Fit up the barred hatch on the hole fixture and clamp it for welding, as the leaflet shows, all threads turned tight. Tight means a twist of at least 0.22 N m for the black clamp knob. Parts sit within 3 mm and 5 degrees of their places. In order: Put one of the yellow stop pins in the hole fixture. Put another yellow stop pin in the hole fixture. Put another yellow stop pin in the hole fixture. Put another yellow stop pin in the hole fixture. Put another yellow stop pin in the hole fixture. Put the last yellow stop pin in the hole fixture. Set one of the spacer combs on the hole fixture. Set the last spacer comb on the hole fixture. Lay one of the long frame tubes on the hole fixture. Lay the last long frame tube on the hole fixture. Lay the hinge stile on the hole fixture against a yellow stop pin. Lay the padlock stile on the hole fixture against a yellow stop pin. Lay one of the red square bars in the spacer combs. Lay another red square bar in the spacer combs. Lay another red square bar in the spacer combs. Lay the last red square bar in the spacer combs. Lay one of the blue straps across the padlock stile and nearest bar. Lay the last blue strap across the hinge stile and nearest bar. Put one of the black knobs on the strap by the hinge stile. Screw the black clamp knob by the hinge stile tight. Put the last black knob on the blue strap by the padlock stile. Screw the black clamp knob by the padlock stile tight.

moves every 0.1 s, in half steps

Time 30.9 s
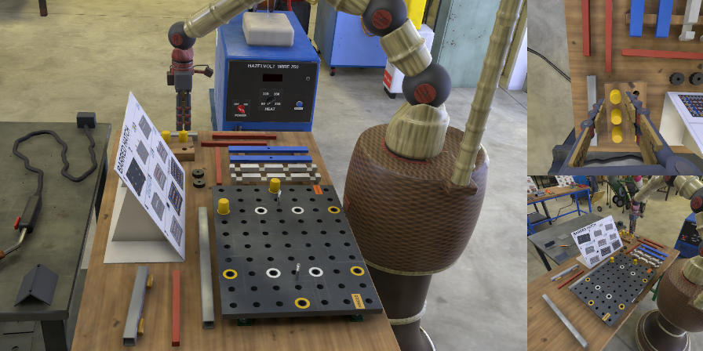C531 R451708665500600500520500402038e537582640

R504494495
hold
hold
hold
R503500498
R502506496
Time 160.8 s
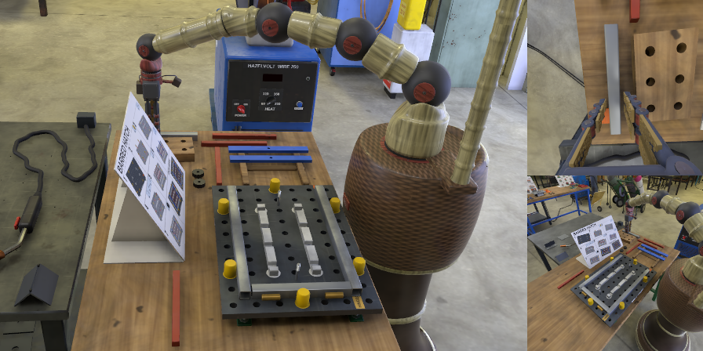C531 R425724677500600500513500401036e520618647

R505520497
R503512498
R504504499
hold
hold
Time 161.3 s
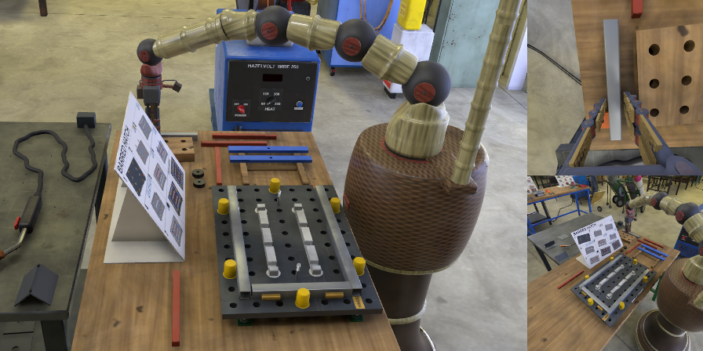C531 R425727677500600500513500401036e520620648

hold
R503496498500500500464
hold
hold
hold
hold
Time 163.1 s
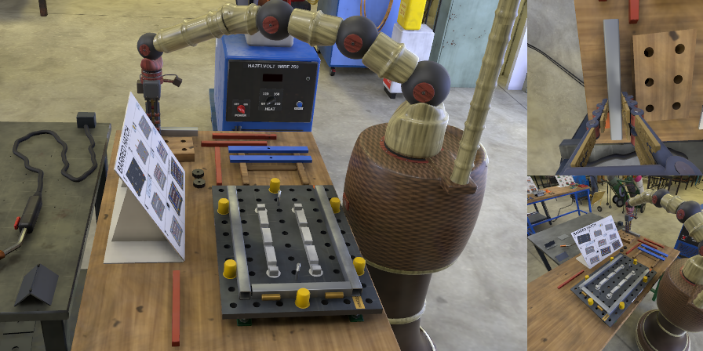C531 R425720677500600500513500401024e521614647

R539406462
R556420444
R571444430
R576466424
R577478421
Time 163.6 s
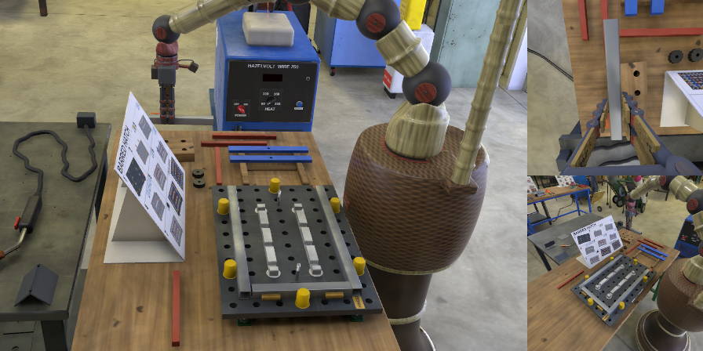C531 R441703661499600500513500401024e534586638

R581488421
R581492421
R581494421
R580494419
R580496419
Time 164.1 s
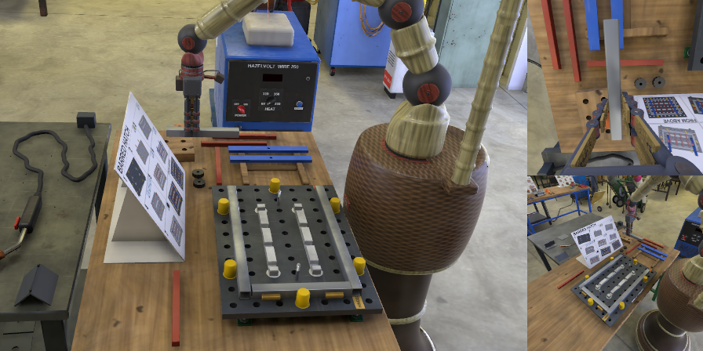C531 R462702640499600500513500401024e547570627

R580496419
R581494421
R581494421
R581494421
R579496422
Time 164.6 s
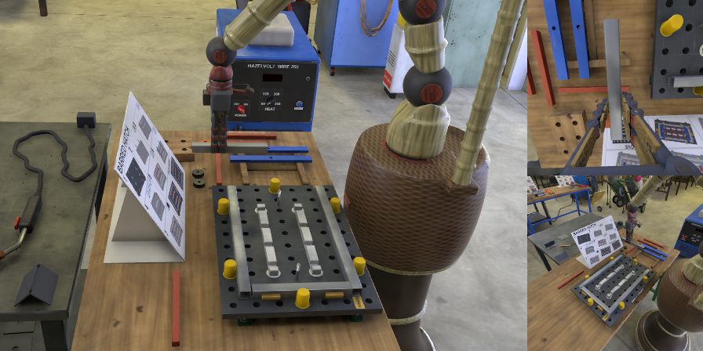C531 R484702618499600500513500401024e560559616

R578496423
R579496425
R577496426
R574496428
R569496432499500498500
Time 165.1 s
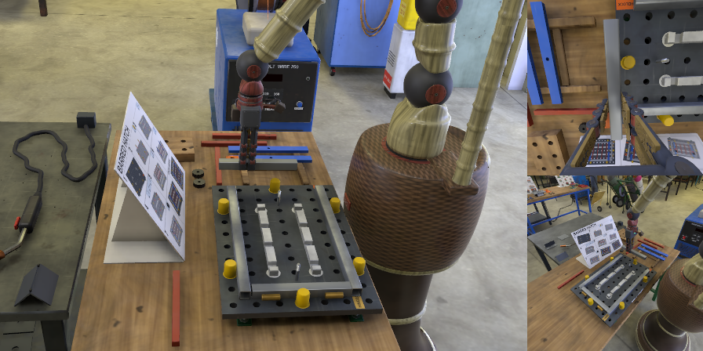C531 R505702597499600500513500401024e573553607

R564496438
R553498450
R537500466
R520502483
R507502495
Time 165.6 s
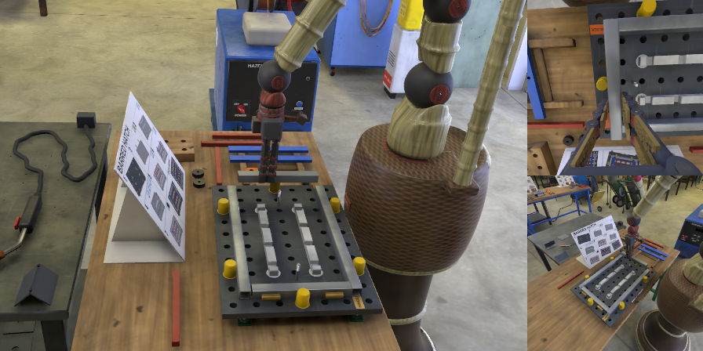C531 R517703585499600500513500401024e579551602

hold
hold
hold
hold
hold
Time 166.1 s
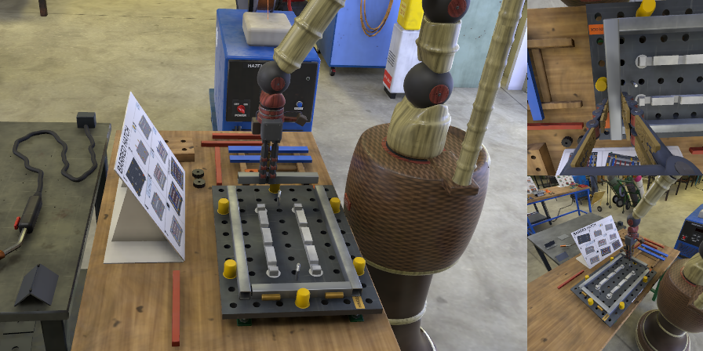C531 R517704585500600500513500401024e579551602

hold
R499496506
R500496507
Re482498495
R502496503
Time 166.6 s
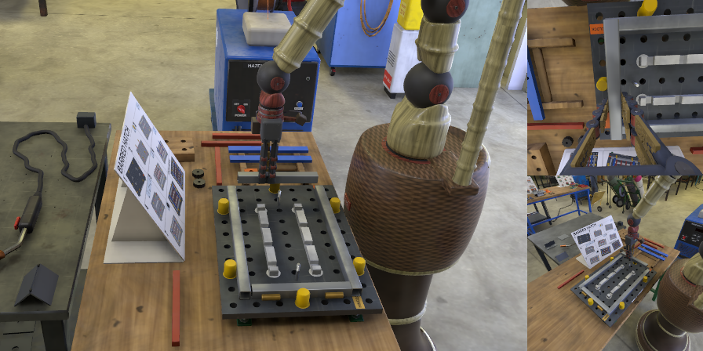C531 R517704586500600500513500401024e578551602

R501496502502500499500
hold
hold
hold
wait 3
R501498502
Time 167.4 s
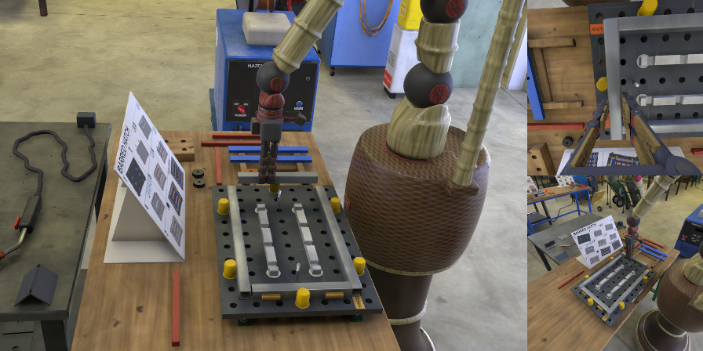C531 R517704586500600500513500401024e578551602

R503502500498500501500
R503510500
R504516502
R503522500
R501526502
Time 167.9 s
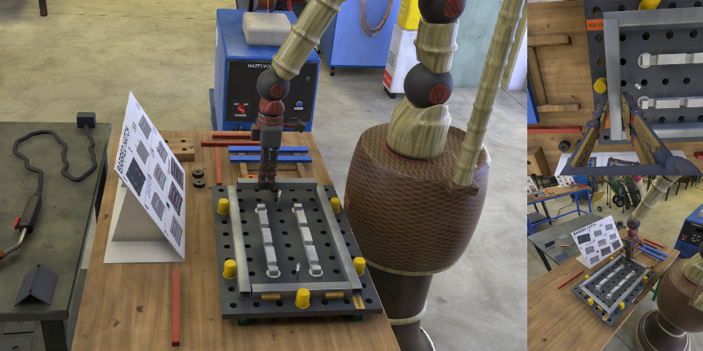C531 R517709585500600500513500401024e575553601

R502524503
R502520503
R502514503
R503508505
R502502506
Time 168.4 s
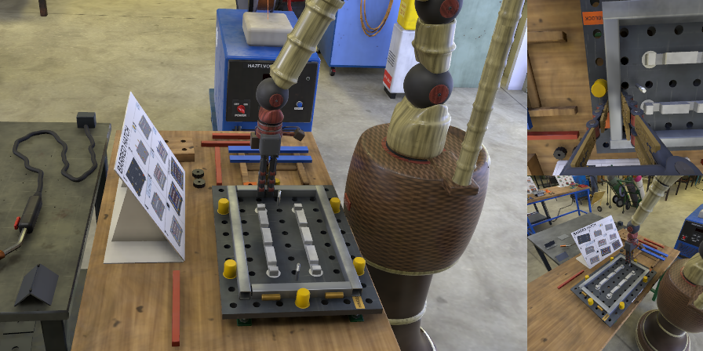C531 R517715586499600500513500401024e571556600

hold
R502498503
hold
hold
R501494502500500503500
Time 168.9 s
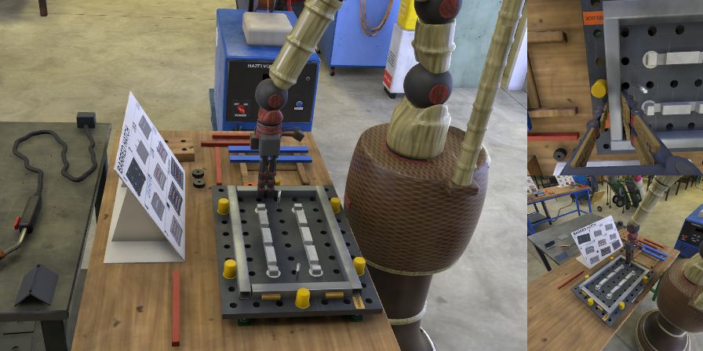C531 R517715586500600500513500401024e570557601

hold
hold
R502500503500500500511
hold
hold
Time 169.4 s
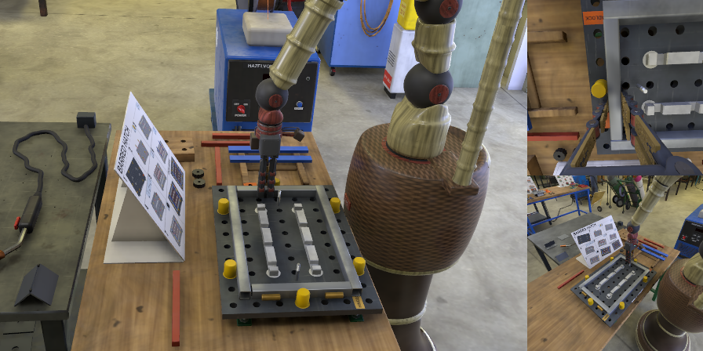C531 R517715586500600500513500401024e570557601

R501496502
hold
hold
hold
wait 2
R502494503
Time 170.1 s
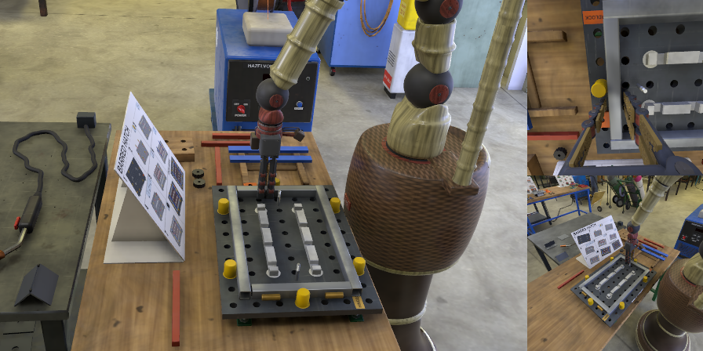C531 R517715586499600500513500401036e570557601

R502486503
R501472502
R502460506
R498456528
R493460556
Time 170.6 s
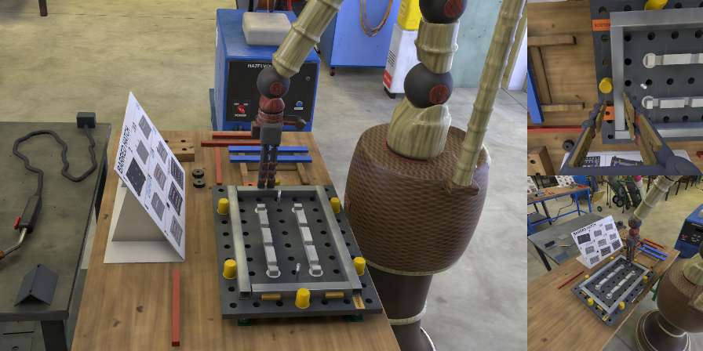C531 R516707590499600500513500401036e575552603

R488470580
R486482595
R487490602
R485492604
R485496604
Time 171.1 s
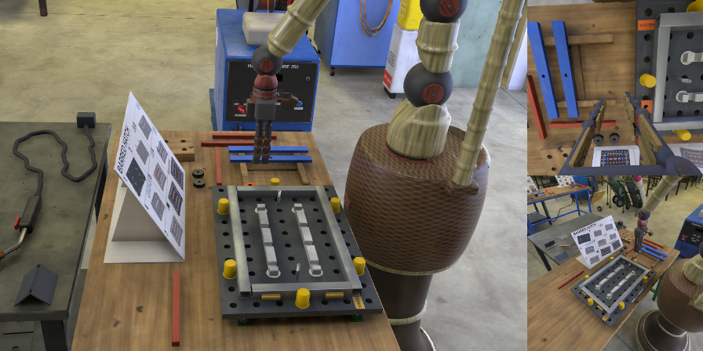C531 R512703616499600499513499401036e577551614

R486498605503502500500
R486498605
R483496605
R485498604
R485500604502500499500
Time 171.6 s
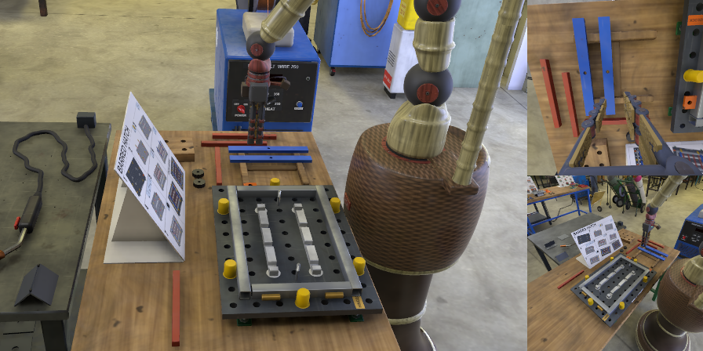C531 R507704644499600499512499401036e573553627

R485498604
R485498604
R486500601
R486504598
R487510592
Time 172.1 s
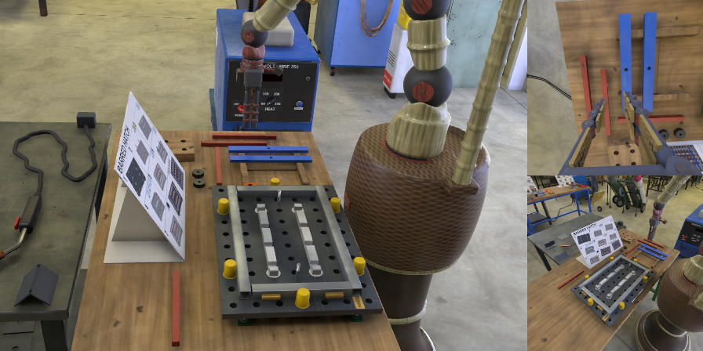C531 R503705672500600498512498401036e568558640

R488518587
R489528579
R490538566503502500500
R494544543
R497544524
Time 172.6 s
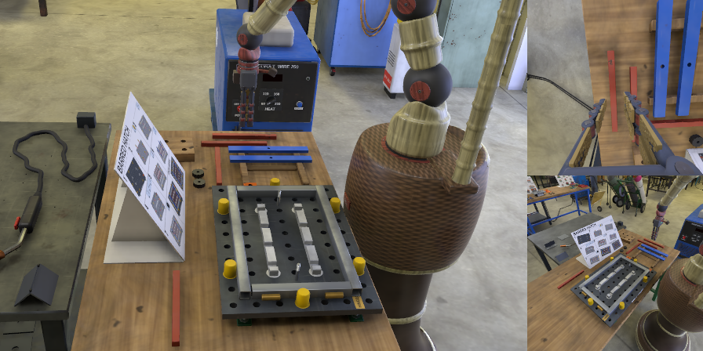C531 R500714690500600499511499401036e562567652

R501530509
R503512500
R500500497
R500498497
R502498499
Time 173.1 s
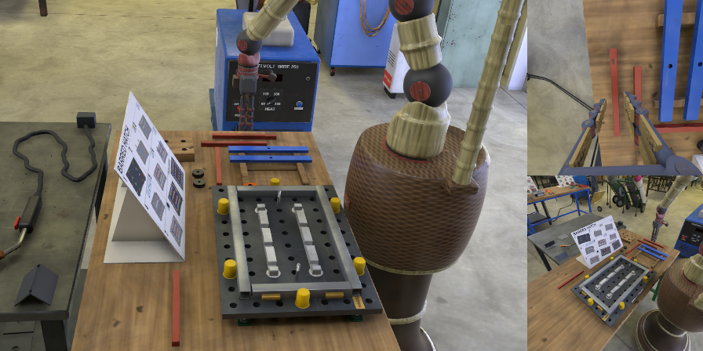C531 R500718690500600500511500401036e560570654

hold
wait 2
R502496496
R503496493
hold
hold
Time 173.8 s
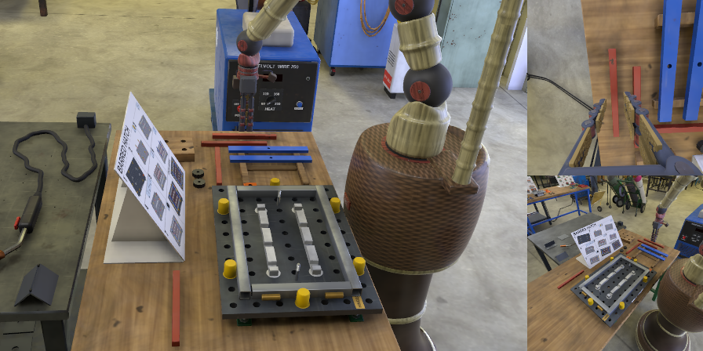C531 R500718690500600500511500401036e560570654

hold
R502498499
R502504499
R502516496
R502528496
R503532498
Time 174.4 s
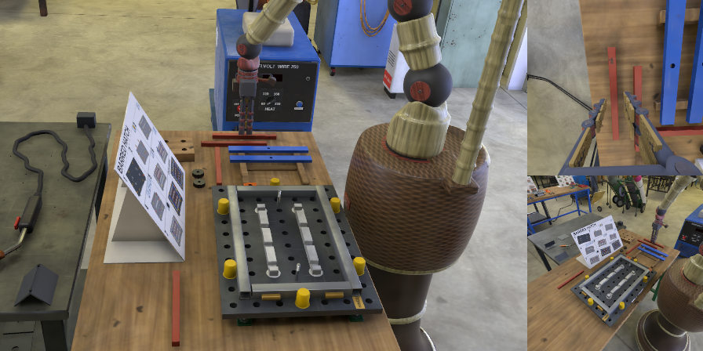C531 R500722690500600500511500401036e558572655

R503530498
R503518498
R503508498
hold
hold
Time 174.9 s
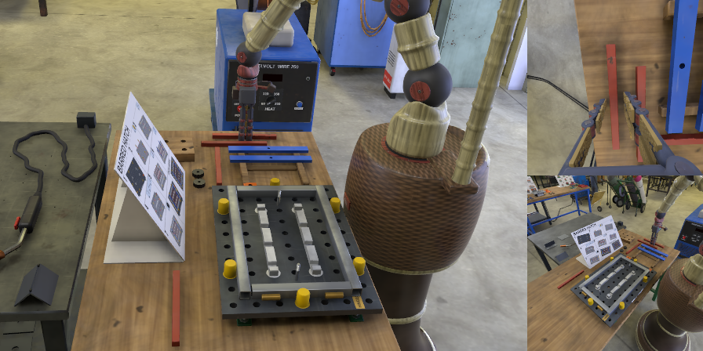C531 R500727690500600500511500401036e556575656

R502496499500500500464
hold
hold
hold
hold
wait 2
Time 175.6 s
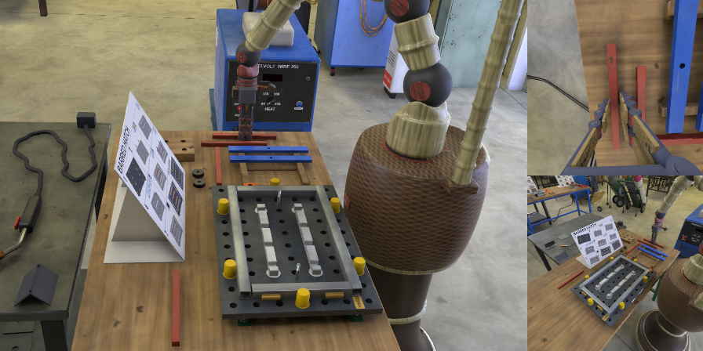C531 R500727690500600500511500401016e556575656

hold
hold
hold
hold
hold
R502492499
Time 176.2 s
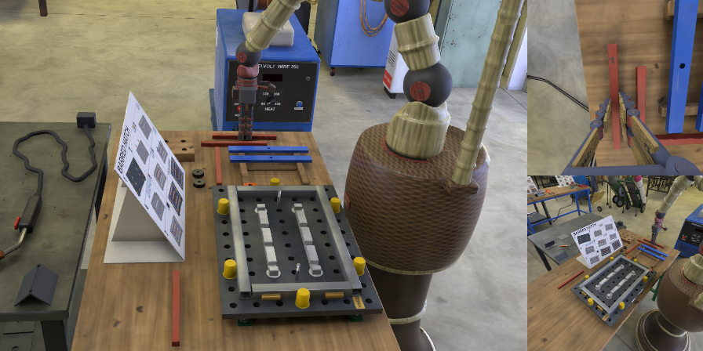C531 R500727690500600500511500401016e556575656

R502484499
R502464499
R502440496
R506416484
R510404469
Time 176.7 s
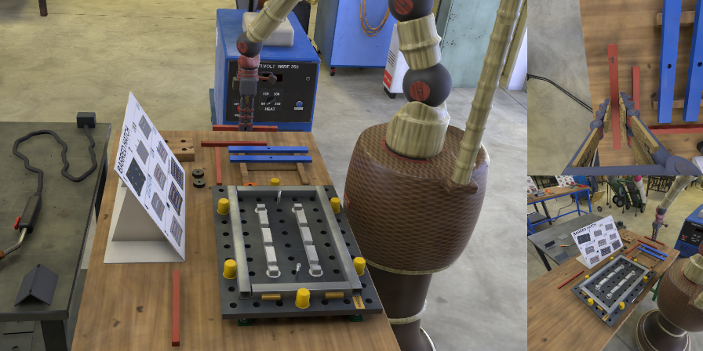C531 R500717688500600500511500401016e561568652

R512410448
R518426428500498500500
R521446412
R522460403
R523476401499500498500
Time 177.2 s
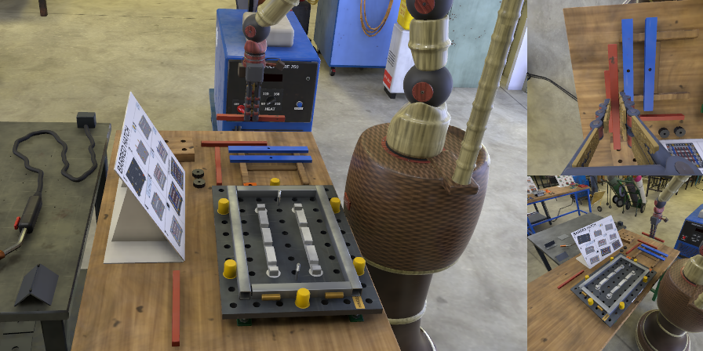C531 R505699668499600501512501401016e572555638

R523486398
R525494397
R527494396
R527496396
R525496397
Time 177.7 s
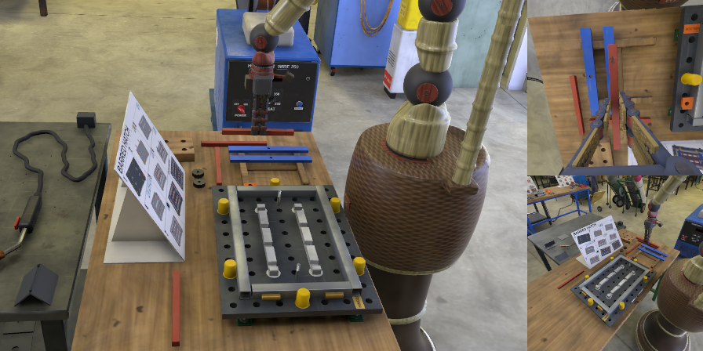C531 R511698641500600501511501401016e579550625

R523496398
R523494398
R525496397499498498500
R525496397
R525496397
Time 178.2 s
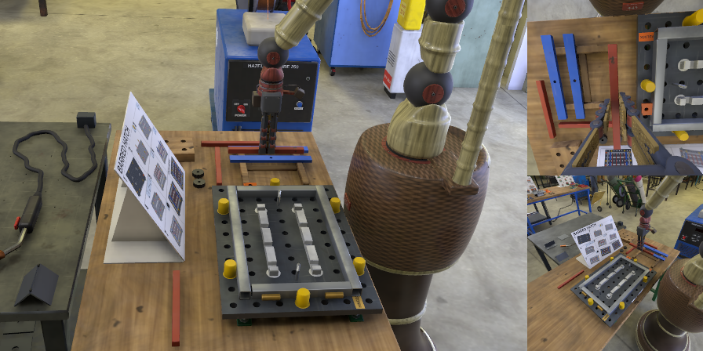C531 R517698612500600501512501401016e583547613

R523496398
R524496399
R524498402
R522498403
R520502407
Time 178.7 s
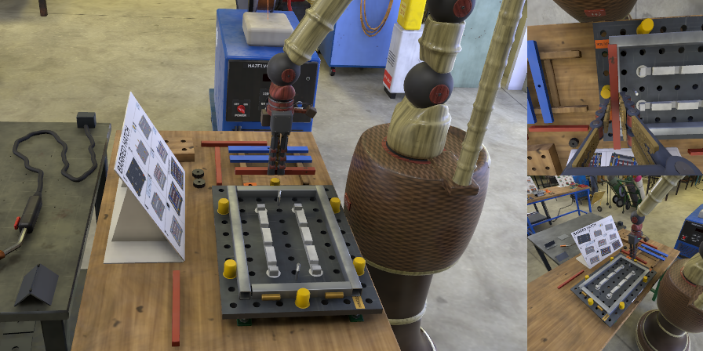C531 R523699585500600501512501401016e586547603

R519508413498498501500
R518514421
R515520438
R512524458
R508518480
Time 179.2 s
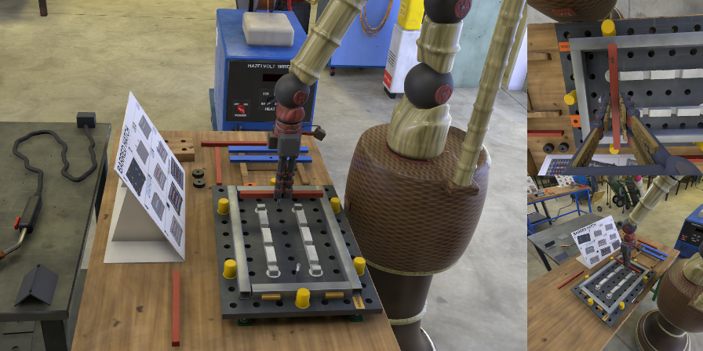C531 R528704565500600501513501401016e583550594

R504510495
hold
hold
R501494502
hold
hold
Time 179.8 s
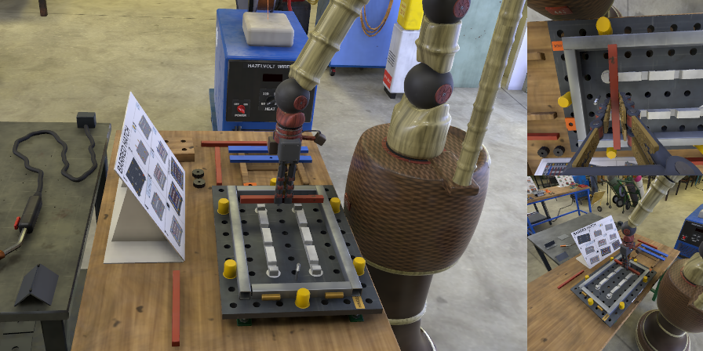C531 R528706564500600500513500401016e582551593

hold
R501494504
R500496507
hold
hold
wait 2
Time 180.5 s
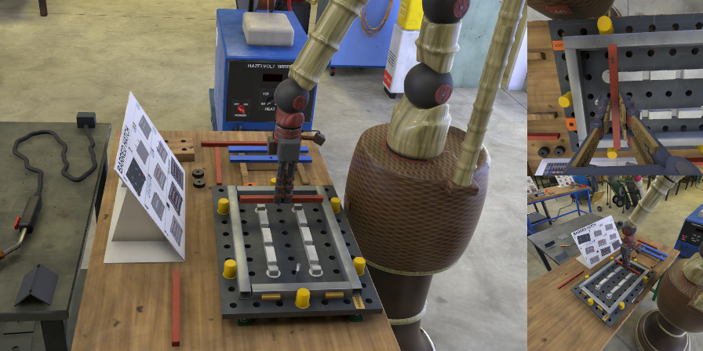C531 R528706565500600501513500401016e582551593

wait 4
R502496503
R502500503498500501500
R502506503
R501512502498500501500
R501518502
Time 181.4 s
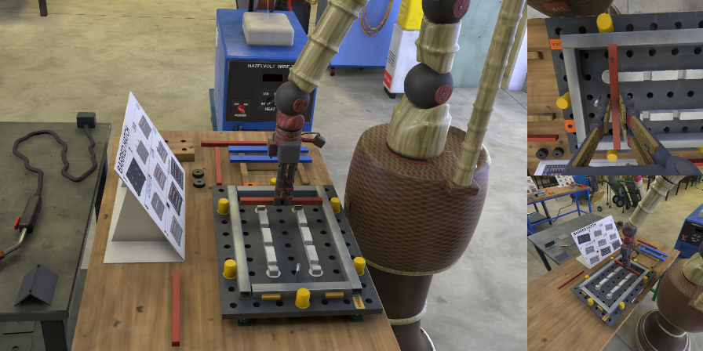C531 R528709565499600500513500401016e581552593

R502520503
R504518502
R504514502
R501508502
R501502502
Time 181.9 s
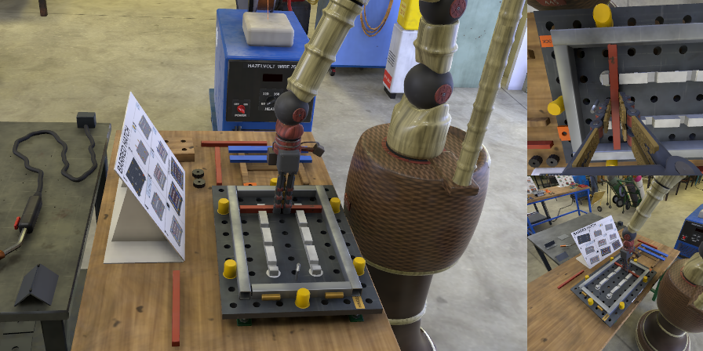C531 R528715565499600500513500401016e577555591

hold
hold
R501498502500500503510
R501498502500500503508
hold
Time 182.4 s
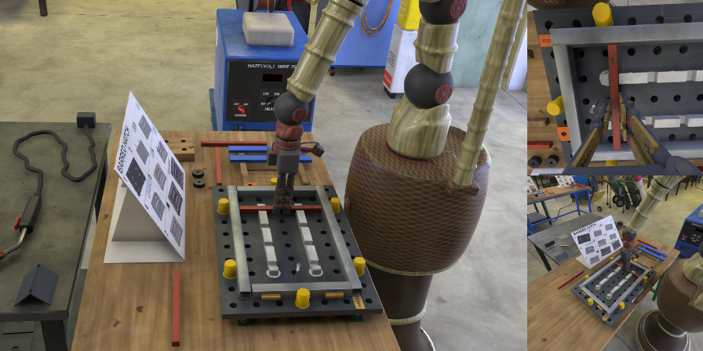C531 R528715565499600499513500401017e577555591

hold
R502498503500500500500
hold
R502494503
R502490503
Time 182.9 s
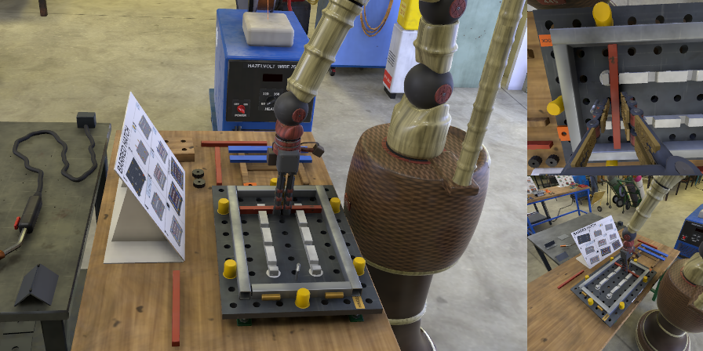C531 R528714565499600500513500401024e577555591

R502474503
R501452504
R495432521500500500512
R489426547
R478434572
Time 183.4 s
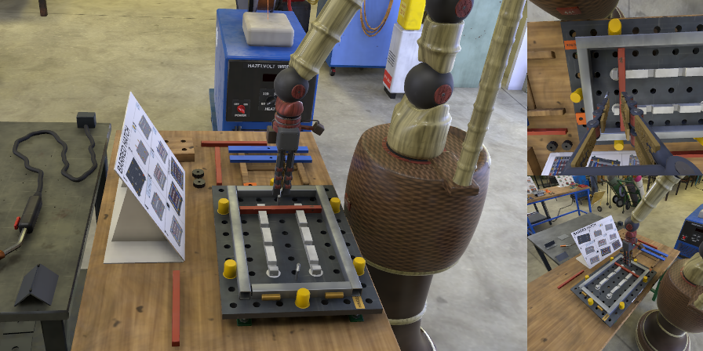C531 R526700572499600499513499401024e585549597

R471450591
R469470602
R469484605
R469492605
R467496606
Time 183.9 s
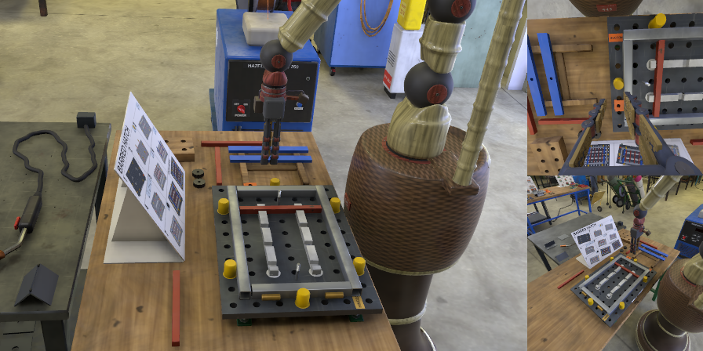C531 R517694599500600499513499401036e587546608

R469498608
R469498608
R469498608
R469498608
R469498608
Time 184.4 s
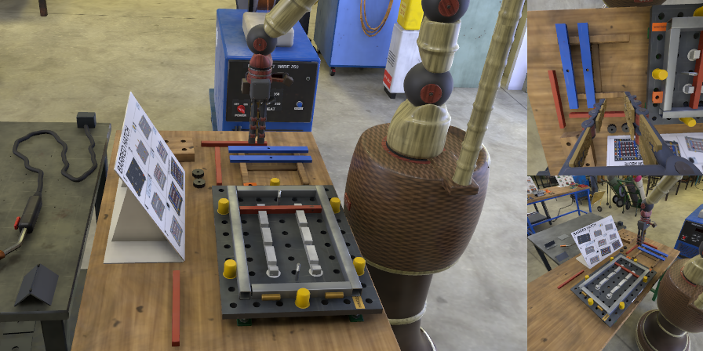C531 R507694628499600499513499401036e580548619

R467500606
R467500606
R469502605
R469506602502500499500
R470514597
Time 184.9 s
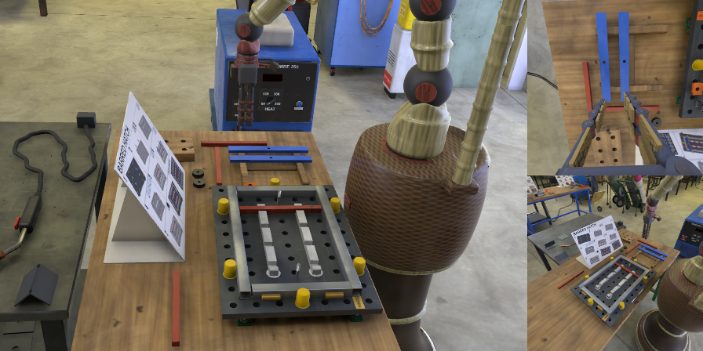C531 R498695656500600498513498401036e572553631

R473528590
R476540581
R480552565
R486562549
R493564532
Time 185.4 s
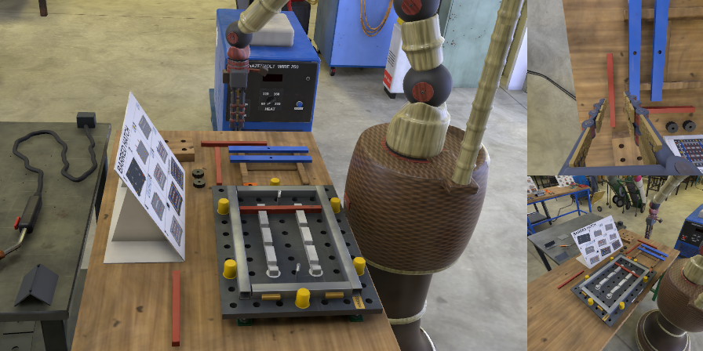C531 R492709674501600499513499401036e561564643

R497560517
R501546504
R503526500
R502510499
hold
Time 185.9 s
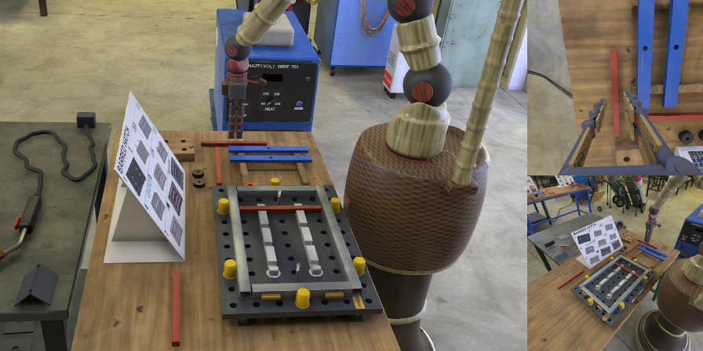C531 R492718676500600499513499401036e556570646

hold
hold
hold
R503496498
R504496495
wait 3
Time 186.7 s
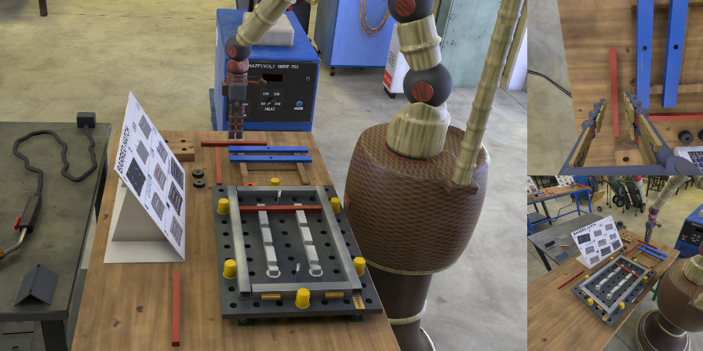C531 R492718675500600500513500401036e556570646

R502500499
R503504498
R502516496
R502526496
R503532498
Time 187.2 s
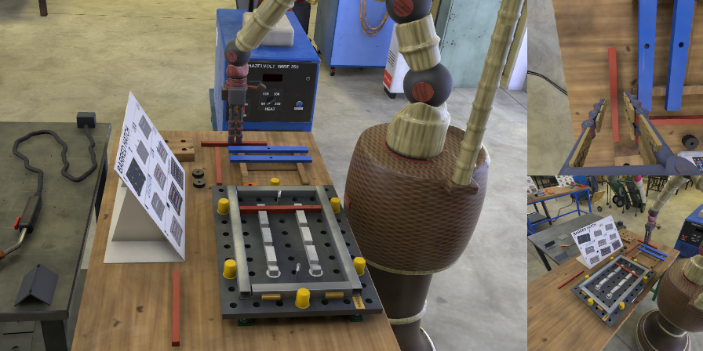C531 R492723675500600500513500401036e554572647

R502530499
R502520499
R502508499
hold
hold
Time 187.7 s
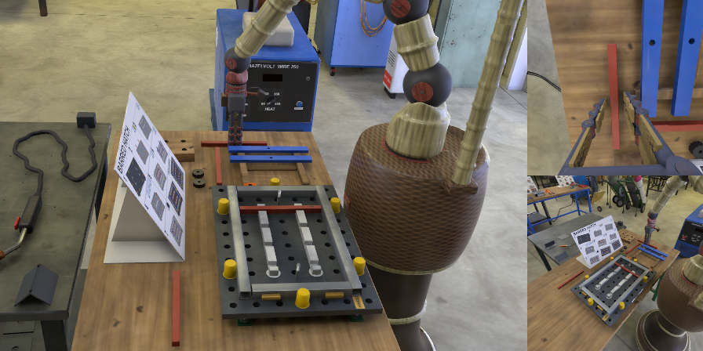C531 R492727675500600500513500401036e552575648

R503496498501500502464
hold
hold
hold
hold
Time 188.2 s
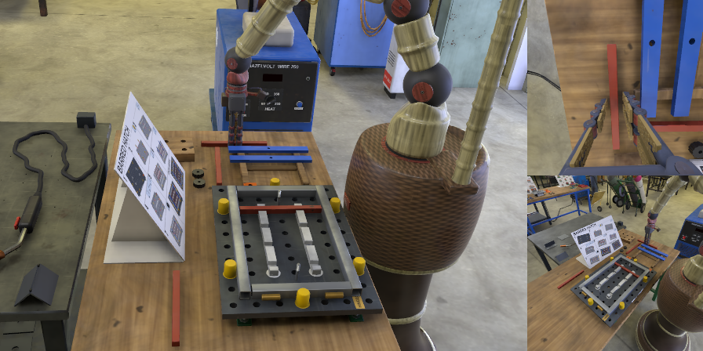C531 R492727675500600500513500401028e552575648

hold
hold
hold
hold
hold
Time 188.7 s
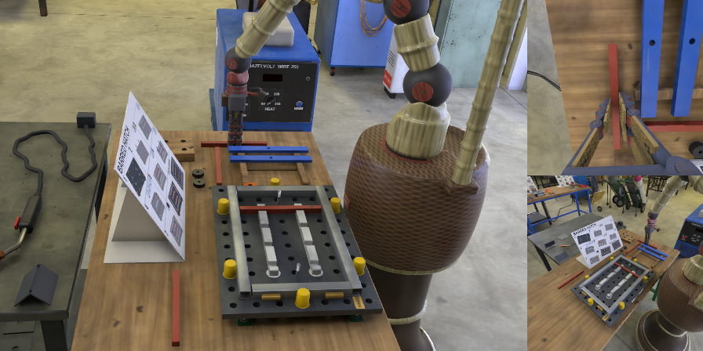C531 R492727675500600500513500401016e552575648

hold
hold
R502492499
R502484499
R502462499
R502438496
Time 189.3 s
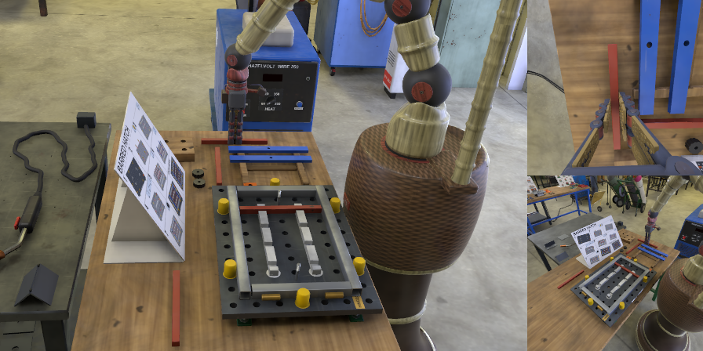C531 R492723675500600500513500401016e553573647

R506414484
R511406468
R516410447
R521426429
R524446412
